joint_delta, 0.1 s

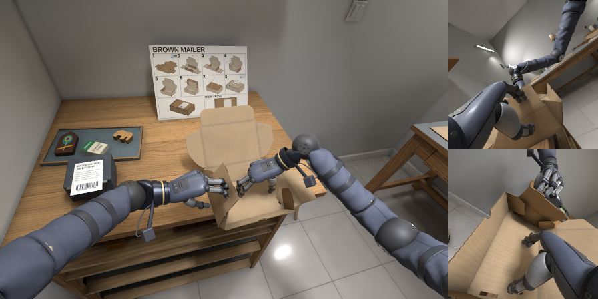R joints 48 18 -36 77 68 -83 -48, 585 -69 847, 2 1 -100, 15 99 1, 89, tips 15 -5 124, 24 99 125, 6 99 125, -10 40 66, -22 39 60. L joints 88 43 -118 79 14 53 61, 547 87 914, 2 -69 -73, -2 73 -69, 52, tips 15 -13 124, 24 -79 125, 6 -81 125, -10 -40 66, -21 -40 59. Torso joints 652. Base. Camera 236 213 1437, 66 -28 -70, -28 -95 11

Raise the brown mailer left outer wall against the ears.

R503495488484492492499501t500500500i501500500m502502501r500500501l500500501 L490477502492499480499501t500500500i500499500m500500500r500500500l499500500 B500500500
